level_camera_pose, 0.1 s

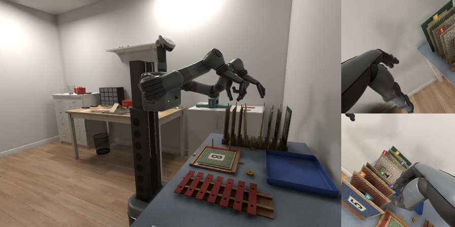R 313 99 864, -1 100 0, 94 1 -33, 16, tips 17 31 123, 25 63 125, 6 63 125, -13 40 67. L 503 116 1097, 0 100 0, -89 0 46, 96, tips 17 13 122, 29 -106 123, 6 -107 125, -18 -107 121. Base. Camera 348, -1 19 98, 100 3 0
R578525466499600500594501467016t500500500i500500500m500500500r500500500 L626529524500600500411500546096t500500500i500500500m500500500r500500500 B500500500

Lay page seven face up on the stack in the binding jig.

R587526473500600500591500459016
